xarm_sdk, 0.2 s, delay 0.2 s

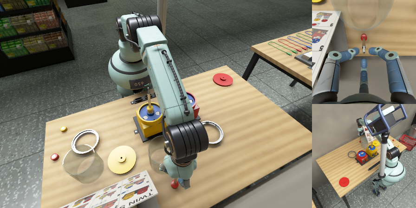R 670 -70 166, 0 0 -100, 51 86 0, 28, tips 0 -22 146, 19 11 147, -19 11 147. Base. Camera 793 -185 718, -61 24 -76, 39 92 -3
arm.set_servo_cartesian([669.7, -70.2, 165.8, 179.8, 0.0, 149.5])
arm.set_gripper_position(166)
arm.move_thumb(0.0, -21.7, 146.4)
arm.move_index(19.0, 11.0, 146.7)
arm.move_middle(-19.1, 10.8, 146.8)
base.move(0.0, 0.0, 0.0)

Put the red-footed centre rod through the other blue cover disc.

arm.set_servo_cartesian([669.0, -71.0, 115.7, 179.8, 0.0, 150.0])
arm.set_gripper_position(164)
arm.move_thumb(0.0, -21.6, 147.2)
arm.move_index(19.1, 10.6, 147.0)
arm.move_middle(-19.4, 10.7, 147.0)
base.move(0.0, 0.2, 0.0)
